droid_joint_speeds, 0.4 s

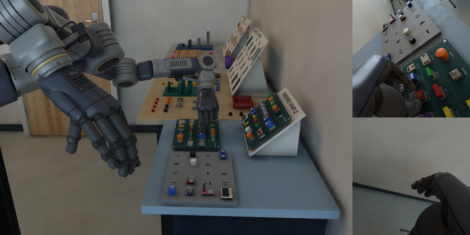R joints -46 100 52 127 -88 -97 -62, 369 -290 1099, 0 0 -100, 94 -34 0, 96, tips 15 -12 123, 21 106 124, 4 106 125, -13 107 122, -28 104 102. L joints 57 65 -63 44 94 -99 -101, 497 400 838, 0 -7 -100, -7 99 -7, 6, tips 14 -33 124, 16 -63 125, 7 -45 63, -10 -43 56, -22 -42 51. Torso joints 541. Base. Camera 546 -759 1355, -11 92 -38, 99 11 -3

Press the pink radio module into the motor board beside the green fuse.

[0.00, 0.00, 0.00, 0.00, 0.00, 0.00, 0.00, 0.00, 0.000, 0.000, 0.000, 0.000, 0.000, 0.000, 0.000, 0.000, 0.000, 0.000, 0.000, 0.000, 0.000, 0.000, 0.000, 0.02, 0.06, 0.05, 0.10, 0.02, -0.08, 0.12, 0.90, 0.002, 0.005, 0.000, 0.000, -0.004, 0.000, -0.002, 0.003, 0.019, 0.000, 0.005, 0.013, 0.000, 0.004, 0.011, 0.000, 0.000, 0.000, 0.000]
